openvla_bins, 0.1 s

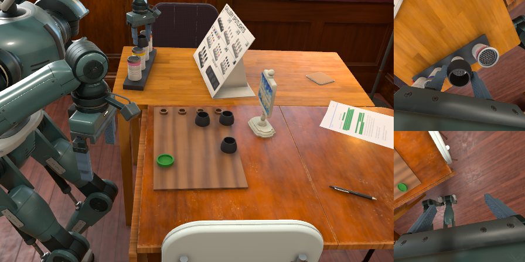R -198 50 807, -4 81 58, -20 56 -80, 110. L -231 -383 1666, -4 81 58, -74 37 -56, 53. Base. Camera 838, 5 -81 -58

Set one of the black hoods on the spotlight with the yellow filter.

128 128 128 128 128 128 255 124 127 133 128 128 128 101 128 128 128
